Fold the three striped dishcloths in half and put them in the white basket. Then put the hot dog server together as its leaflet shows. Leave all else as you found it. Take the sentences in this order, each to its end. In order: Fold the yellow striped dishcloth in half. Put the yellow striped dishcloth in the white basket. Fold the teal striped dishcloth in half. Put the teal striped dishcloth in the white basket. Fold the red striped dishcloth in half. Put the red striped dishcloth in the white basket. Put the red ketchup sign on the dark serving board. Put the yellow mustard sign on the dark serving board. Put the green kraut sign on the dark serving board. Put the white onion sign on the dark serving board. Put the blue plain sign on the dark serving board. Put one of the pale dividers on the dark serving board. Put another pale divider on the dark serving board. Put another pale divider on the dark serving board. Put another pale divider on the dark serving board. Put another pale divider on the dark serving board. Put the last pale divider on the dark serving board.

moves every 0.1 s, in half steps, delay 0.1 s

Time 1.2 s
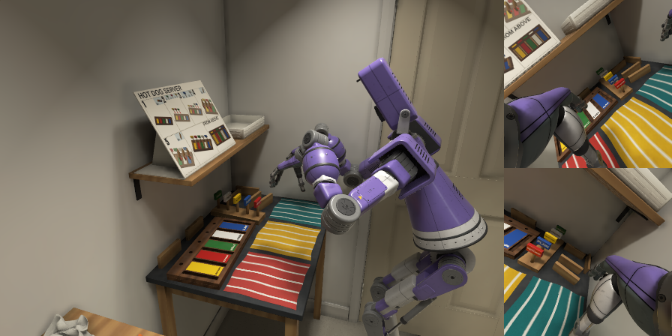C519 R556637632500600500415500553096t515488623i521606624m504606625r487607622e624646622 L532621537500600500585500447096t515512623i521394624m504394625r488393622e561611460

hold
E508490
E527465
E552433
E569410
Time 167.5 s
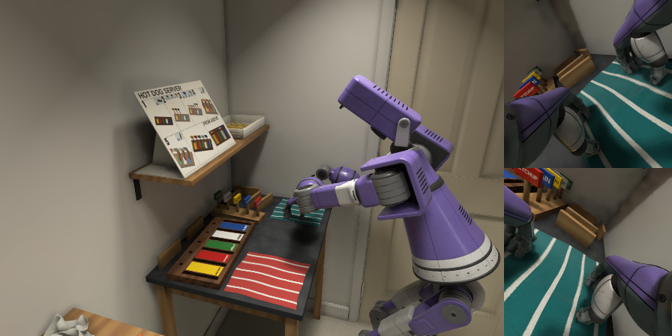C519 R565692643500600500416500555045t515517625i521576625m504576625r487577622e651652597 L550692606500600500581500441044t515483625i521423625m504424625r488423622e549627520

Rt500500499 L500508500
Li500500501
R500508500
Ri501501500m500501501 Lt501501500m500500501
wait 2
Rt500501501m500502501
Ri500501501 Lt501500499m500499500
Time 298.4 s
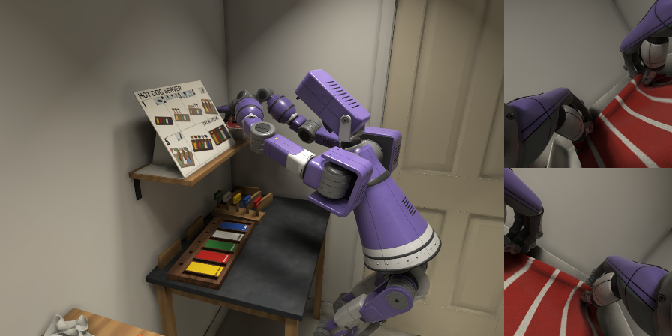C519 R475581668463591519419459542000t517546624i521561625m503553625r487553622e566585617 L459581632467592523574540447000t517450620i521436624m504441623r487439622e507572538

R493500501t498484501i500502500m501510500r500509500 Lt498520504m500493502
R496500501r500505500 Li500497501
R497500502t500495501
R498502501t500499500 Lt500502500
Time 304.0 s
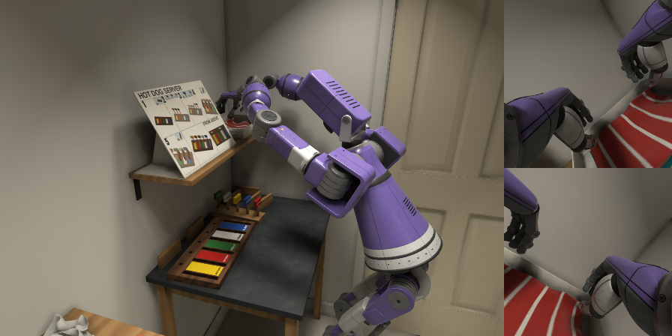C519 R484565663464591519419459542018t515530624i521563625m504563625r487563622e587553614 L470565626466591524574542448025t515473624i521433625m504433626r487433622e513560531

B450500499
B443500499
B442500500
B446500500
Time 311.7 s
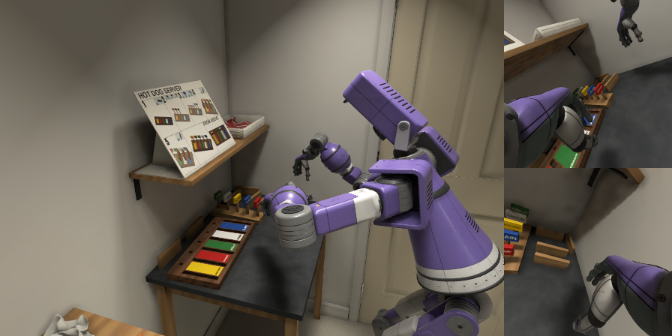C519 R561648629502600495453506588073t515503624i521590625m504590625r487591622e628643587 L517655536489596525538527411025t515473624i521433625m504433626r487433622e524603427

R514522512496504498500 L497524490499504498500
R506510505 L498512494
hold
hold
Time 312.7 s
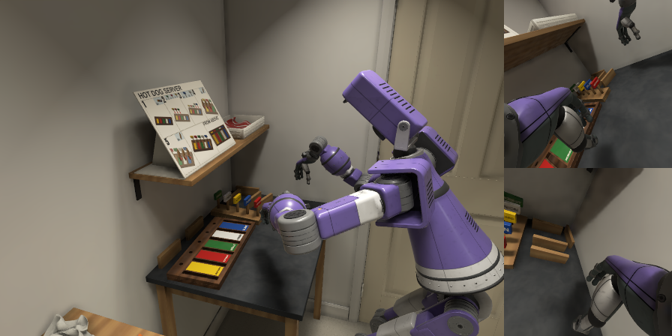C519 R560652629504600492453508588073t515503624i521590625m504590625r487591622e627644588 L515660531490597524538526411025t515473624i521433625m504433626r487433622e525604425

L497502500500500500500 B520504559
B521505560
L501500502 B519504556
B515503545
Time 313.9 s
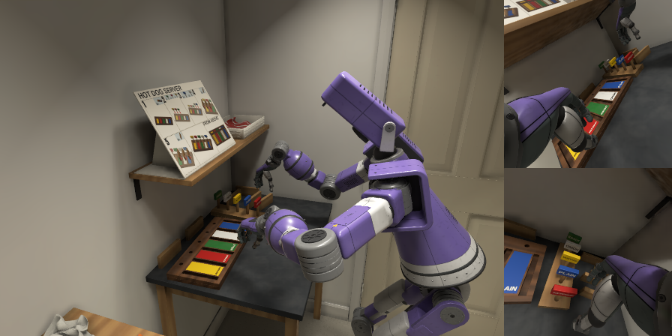C519 R511652608506600494431509572073t515503624i521590625m504590625r487591622e587644585 L494660501484597520560526425025t515473624i521433625m504433626r487433622e533604401

B504500511
B504500512
B504501513
B505501514
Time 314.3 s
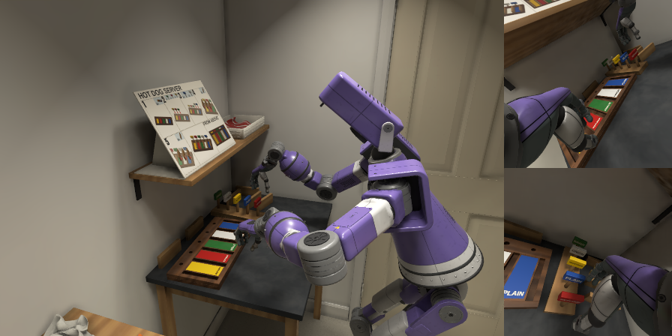C519 R505652604506600494429509570073t515503624i521590625m504590625r487591622e581644584 L492660497483597520563526427025t515473624i521433625m504433626r487433622e534604398

R499500498 B505501515
B506501517
B506501517
B506501517
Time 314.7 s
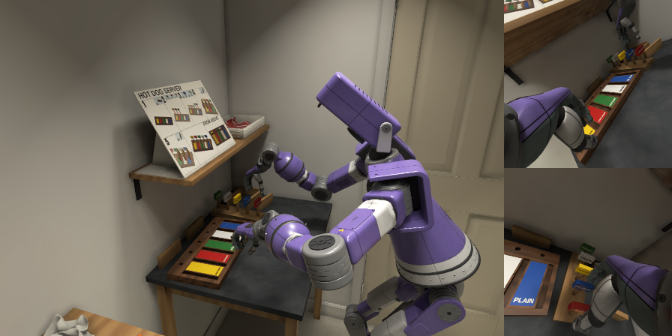C519 R497652598506600494425509566073t515503624i521590625m504590625r487591622e574644582 L489660491482597519567526430025t515473624i521433625m504433626r487433622e537604394

B505501517
B505501517
B506501517
B506501517
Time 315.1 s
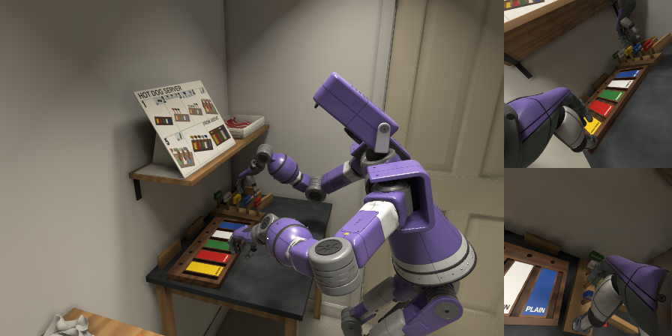C519 R489652592507600495422509562073t515503624i521590625m504590625r487591622e567644580 L487660484481597518570526434025t515473624i521433625m504433626r487433622e539604390

B506501517
B506501517
B505501516
B505501515
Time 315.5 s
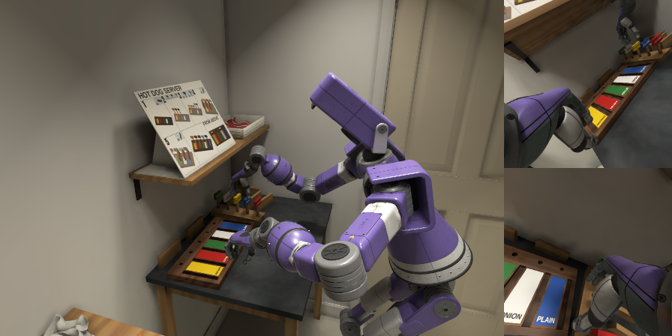C519 R483652586507600495419509558073t515503624i521590625m504590625r487591622e561644578 L485660478481597517573526437025t515473624i521433625m504433626r487433622e541604387

B505501513
B504501513
B504501511
B504501510
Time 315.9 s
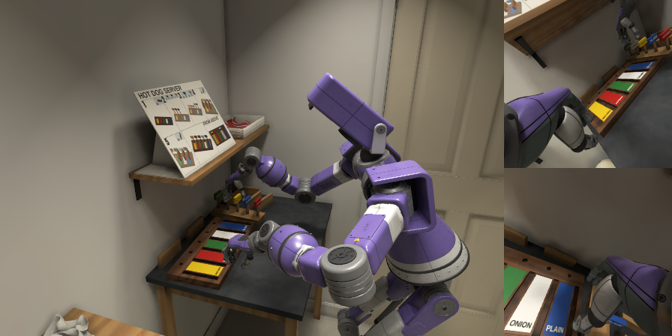C519 R476653580507600495417509555073t515503624i521590625m504590625r487591622e554644575 L484660472480597516576526440025t515473624i521433625m504433626r487433622e544604383

B503501509
B502500508
B502500505
B501500503
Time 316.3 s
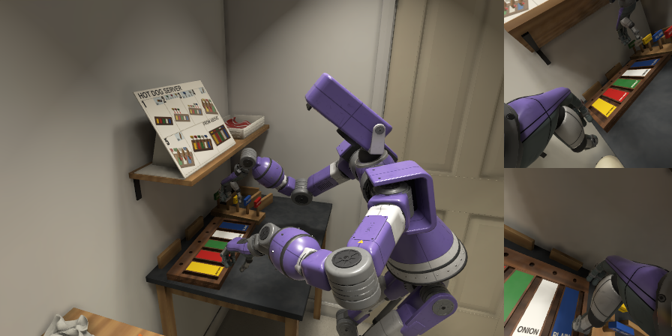C519 R472652576507600496415509552073t515503624i521590625m504590625r487591622e551644573 L483660469479597516577526442025t515473624i521433625m504433626r487433622e546604381

B500500502
hold
B501500501
B501500503
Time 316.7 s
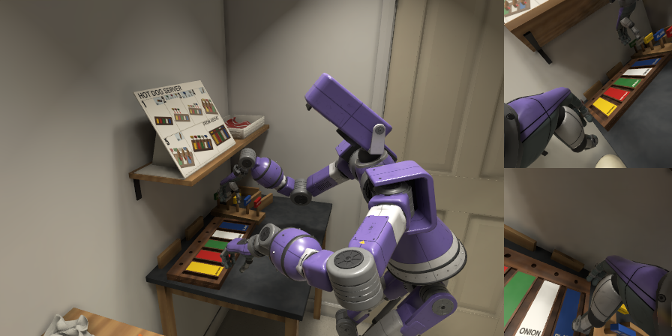C519 R472652575507600496415509552073t515503624i521590625m504590625r487591622e551644573 L483660468479597516578526443025t515473624i521433625m504433626r487433622e546604381

B502501505
B502501506
B502500507
B503500508
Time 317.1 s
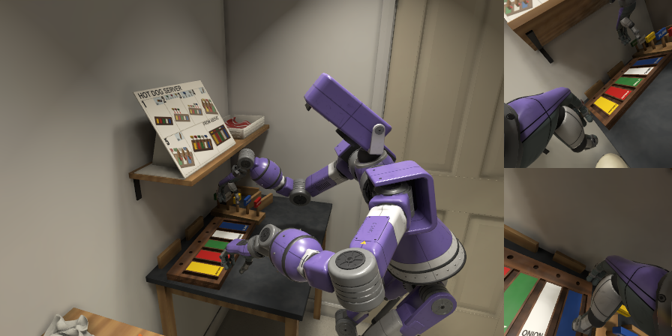C519 R470652573507600496414509551073t515503624i521590625m504590625r487591622e549644572 L482660466479597515579526444025t515473624i521433625m504433626r487433622e547604380

B503501508
B503501508
B502500507
B502500507
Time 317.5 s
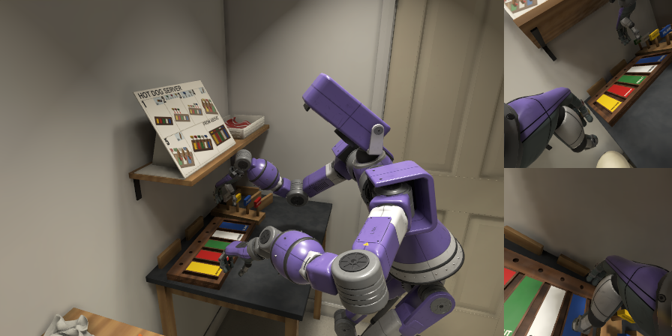C519 R467652569508600496413509549073t515503624i521590625m504590625r487591622e545644570 L482660463479597515580526446025t515473624i521433625m504433626r487433622e548604378

B502500506
B502500504
B501501503
hold
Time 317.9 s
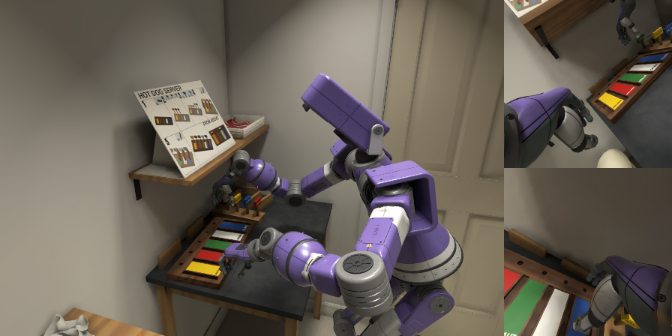C519 R465652567508600496412509547073t515503624i521590625m504590625r487591622e544644569 L481660461479597515581526447025t515473624i521433625m504433626r487433622e549604377

hold
hold
hold
hold
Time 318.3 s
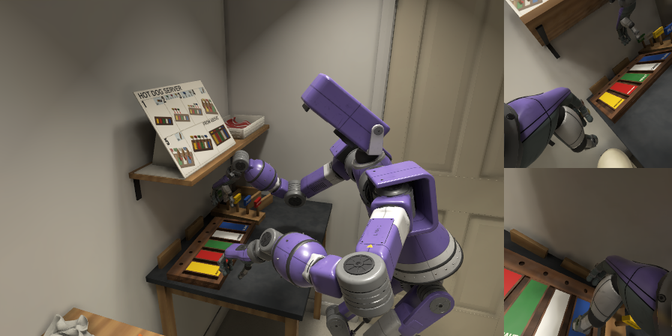C519 R464652567508600496412509547073t515503624i521590625m504590625r487591622e544644569 L482660460479597515581526447025t515473624i521433625m504433626r487433622e549604377

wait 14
E494500
E474498
E442495
E409491
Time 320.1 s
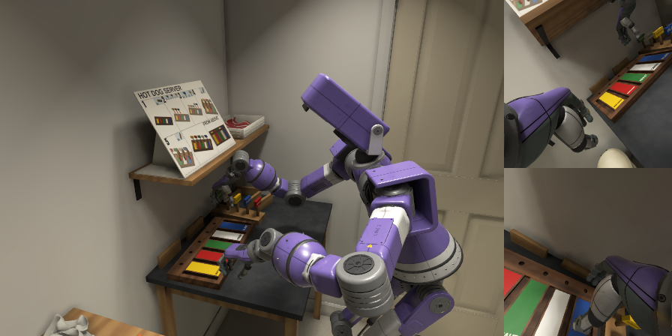C519 R464652567508600496412509547073t515503624i521590625m504590625r487591622e544644569 L482660460479597515581526447025t515473624i521433625m504433626r487433622e549604377

E387489
E380488
E392490
E421493
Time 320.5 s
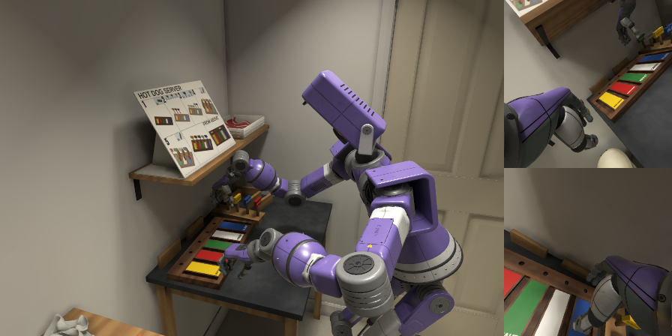C519 R464652567508600496412509547073t515503624i521590625m504590625r487591622e544644569 L482660460479597515581526447025t515473624i521433625m504433626r487433622e549604377

hold
hold
hold
hold
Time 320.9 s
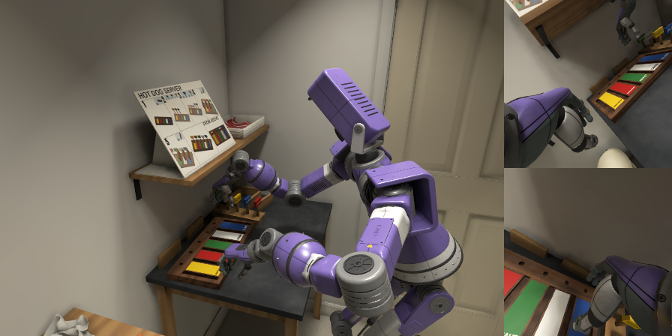C519 R464652567508600496412509547073t515503624i521590625m504590625r487591622e544644569 L482660460479597515581526447025t515473624i521433625m504433626r487433622e549604377

hold
hold
hold
R501512499
R504526499
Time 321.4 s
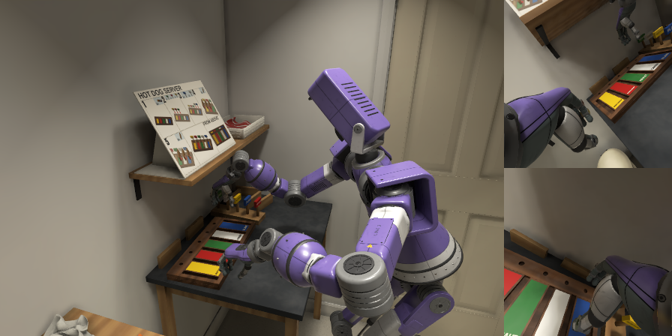C519 R465653567508600496412509547073t515503624i521590625m504590625r487591622e544644569 L482660460479597515581526447025t515473624i521433625m504433626r487433622e549604377

R504538499
R504546499
R501552499
R496556501499500499500
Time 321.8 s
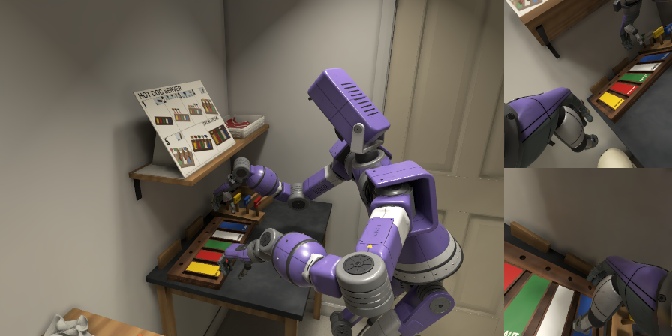C519 R465663566508600496412509547073t515503624i521590625m504590625r487591622e548649568 L482660460479597515581526447025t515473624i521433625m504433626r487433622e549604377

R489550503496500493500
R480538503496500490500
R482528501496500490500
R487518501496498493500
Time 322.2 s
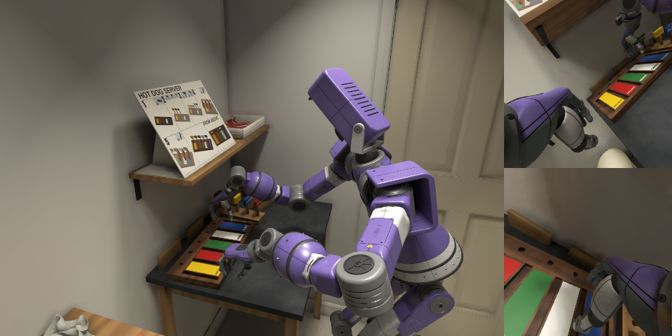C519 R462672567514599493413516547073t515503624i521590625m504590625r487591622e546648567 L482660460479597514581526447025t515473624i521433625m504433626r487433622e549604377

R493508501
hold
hold
B500500501
B503500511
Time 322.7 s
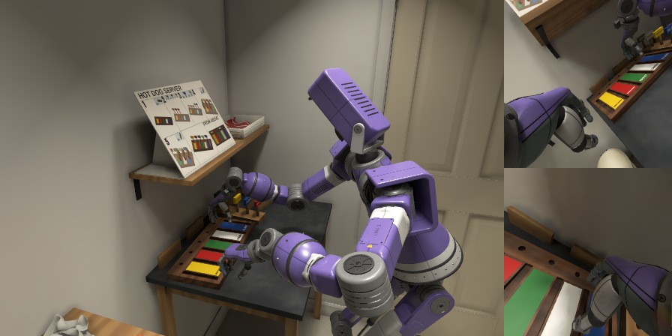C519 R461673567515598492413517546073t515503624i521590625m504590625r487591622e545647566 L482660460479597515581526447025t515473624i521433625m504433626r487433622e549604377

B507501528
B511502543
B512502548
B510502541
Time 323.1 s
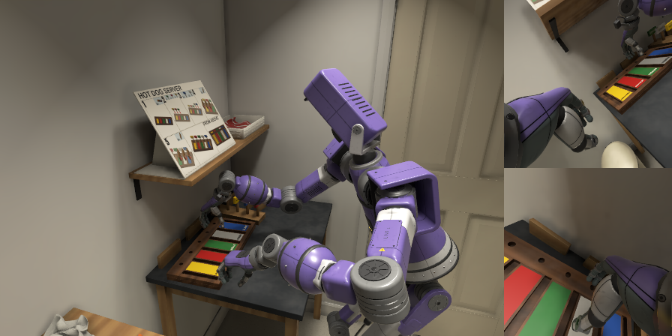C519 R450673549516598494408517536073t515503624i521590625m504590625r487591622e533647558 L482660446477597512586526456025t515473624i521433625m504433626r487433622e558604371

B506501523
hold
hold
hold
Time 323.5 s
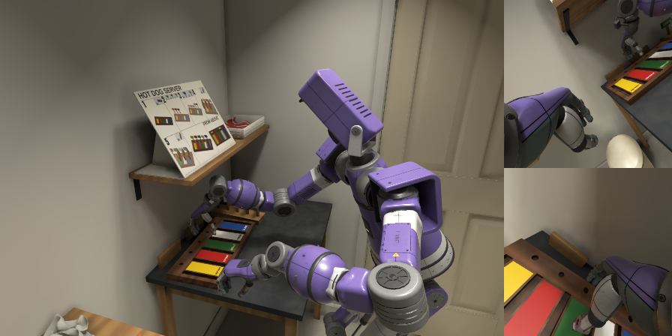C519 R446673543517598495407517532073t515503624i521590625m504590625r487591622e529647555 L482660441477597511588526460025t515473624i521433625m504433626r487433622e562604369

hold
hold
R494502505499500498500
R486506508498500494500
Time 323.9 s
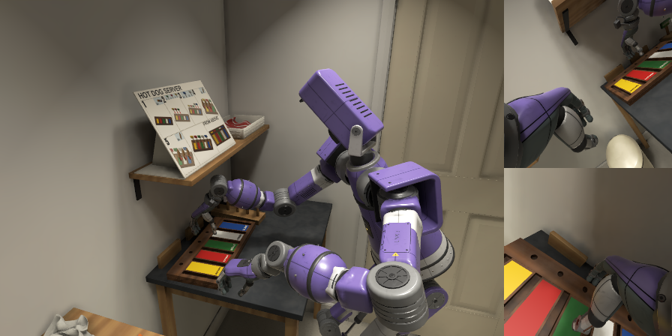C519 R446673543517598494407518532073t515503624i521590625m504590625r487591622e529647555 L482660441477597511588526460025t515473624i521433625m504433626r487433622e562604369

R478508511497500492500
R475512513496500491500
R476516515497500490500
R480518513498500491500
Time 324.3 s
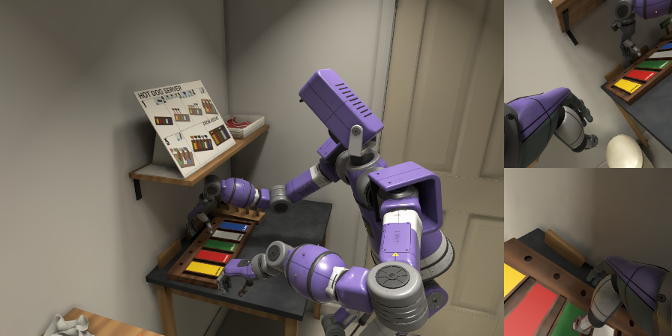C519 R442675546523597492408525532073t515503624i521590625m504590625r487591622e525643554 L482660441477597511588526460025t515473624i521433625m504433626r487433622e562604369

R486520508
R492522503
R497526500500500500500
R500528500
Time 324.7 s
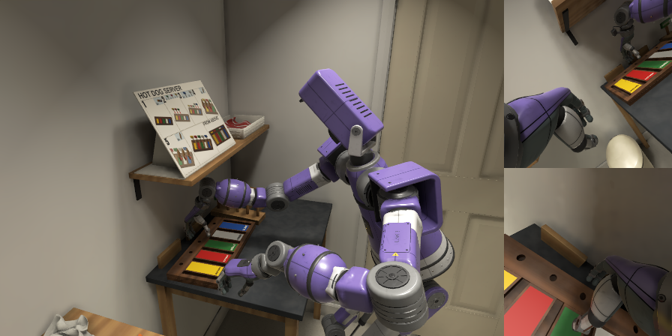C519 R439681547526596491409528532073t515503624i521590625m504590625r487591622e522640553 L482660441477597511588526460025t515473624i521433625m504433626r487433622e562604369

R500526500
R500524500
R500520500
R500514500
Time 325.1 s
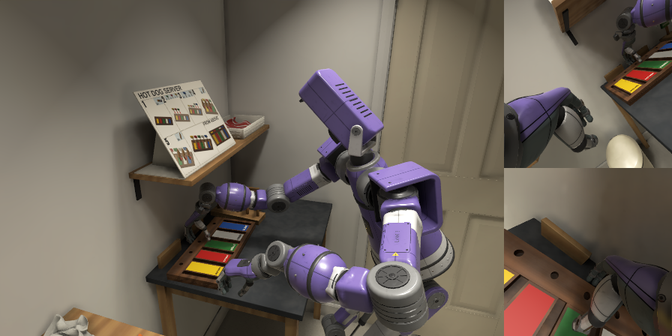C519 R439685547526596491409528532073t515503624i521590625m504590625r487591622e523641552 L482660441477597511588526460025t515473624i521433625m504433626r487433622e562604369

hold
hold
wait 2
R503500500
R507500500
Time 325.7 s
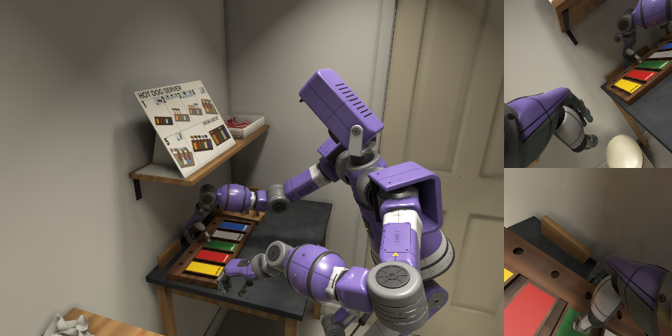C519 R439687547526596491409528532073t515503624i521590625m504590625r487591622e523642552 L482660441477597511588526460025t515473624i521433625m504433626r487433622e562604369

R510500497
R511500494
R512500496
R514502495i500499501
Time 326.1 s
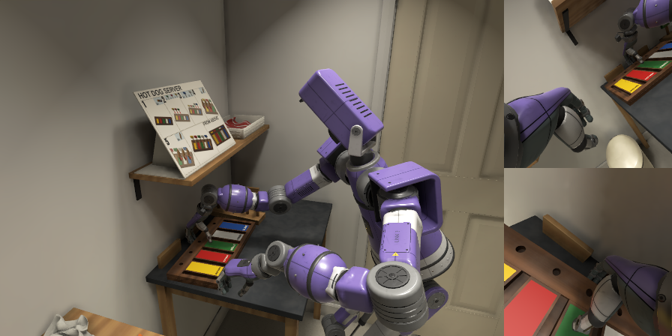C519 R441686547526596491409527532075t515503624i521592625m504592625r487592622e525643553 L482660441477597511588526460025t515473624i521433625m504433626r487433622e562604369

R515502494i500497501
R517502493i500495501m499495500r500496500
R517504493499502498500i500493501m499493500
R520504493i500492501m500491500r501493500
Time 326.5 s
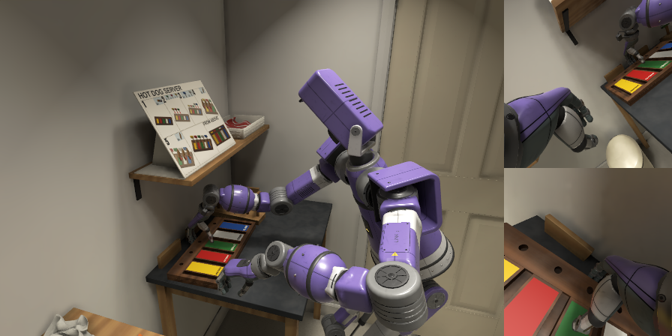C519 R443686546525596491409526532079t515503624i521596625m504596625r487596621e527645553 L482660441477597511588526460025t515473624i521433625m504433626r487433622e562604369

R520504493i500491501m500490500
R521504492i500490501m500489500r501492500
R521502492i500489501m500488500r500491500
R520502490i500489501m500488500
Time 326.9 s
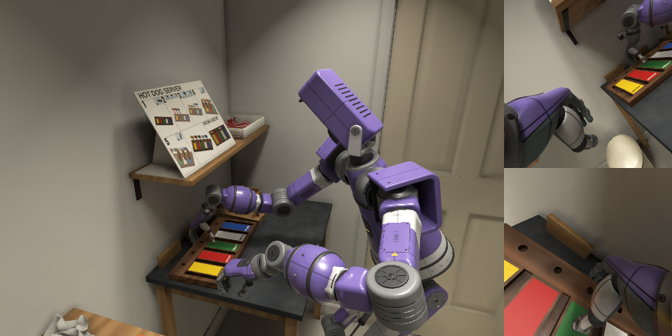C519 R445686545524597491409526532078t515503624i521595625m504595625r488595621e529647554 L482660441477597511588526460025t515473624i521433625m504433626r487433622e562604369

R520502490i500489501m500488500r500491501
R518502491i500490500
R518502491i500490500m500489499
R517502492m500489499r500493500
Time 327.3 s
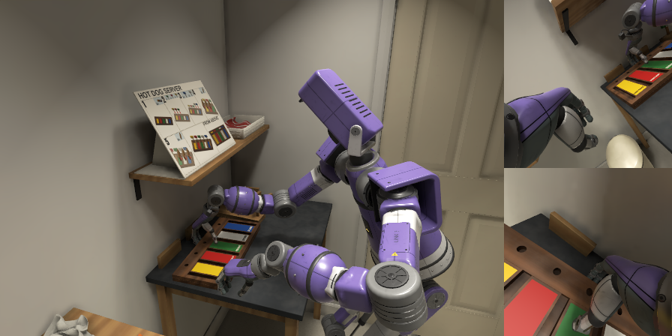C519 R447686544525597491409526532074t515503624i521591625m504592626r487591622e530649554 L482660441477597511588526460025t515473624i521433625m504433626r487433622e562604369

R515502494i499491500
hold
hold
Rr501497500
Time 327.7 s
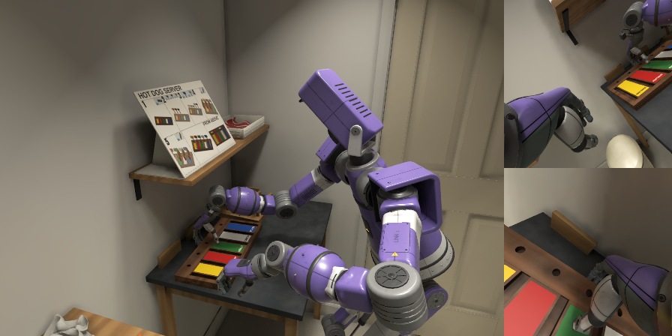C519 R449687544525596491409527532071t515503624i521588625m504589625r487588622e531650554 L482660441477597511588526460025t515473624i521433625m504433626r487433622e562604369

Ri500495500m500493499
Ri500496501m500495500r500499500
Ri500497501r500500501
Ri500498501m500497500r500501500
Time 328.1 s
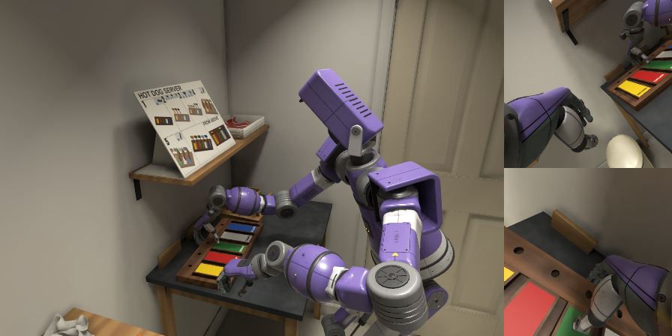C519 R449687544525596491409527532069t515503624i521587626m504587625r488587622e531650554 L482660441477597511588526460025t515473624i521433625m504433626r487433622e562604369

R503500498i500499500r500503500
Ri501500500m500498499r500503500
Rm500499499r500503500
Ri500501500m500500499
R499492498t500506500i500502499m500499500r500494500
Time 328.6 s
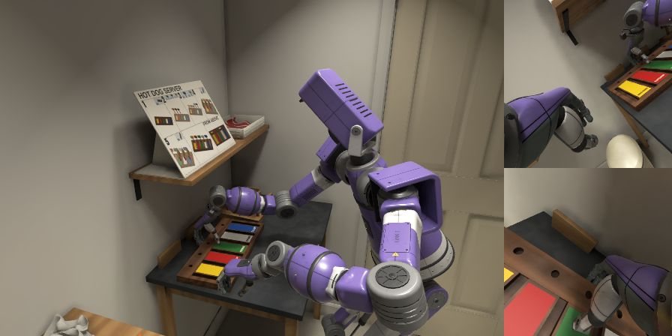C519 R449687544526596491409527532070t515503624i521587626m504587625r488591622e531650554 L482660441477597511588526460025t515473624i521433625m504433626r487433622e562604369

R496478501t500511500i500503499m500500501r500489500
R494464502t500512500r500489500
R494454502t500511500r500488500
R498452507t500510500r500488500
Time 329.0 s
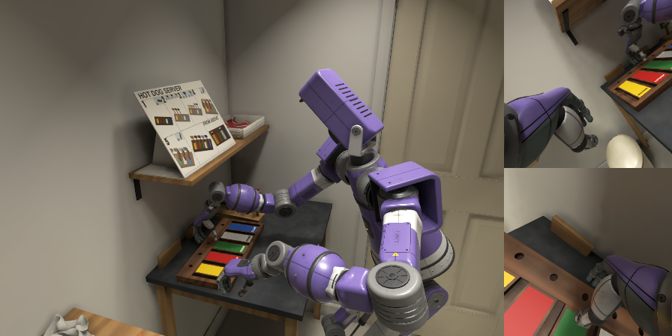C519 R448680544526596491409527532059t515515624i521590625m504587626r488578622e529647554 L482660441477597511588526460025t515473624i521433625m504433626r487433622e562604369

R506460511500500503500t500509500r500495500
R520466520499500508500t500500499i500495501m500498500r500508500
R535472531497502512500t500505498i500490500m500494499r500509500
R545476541496502515500t500502500i500495500m500495500r500495500
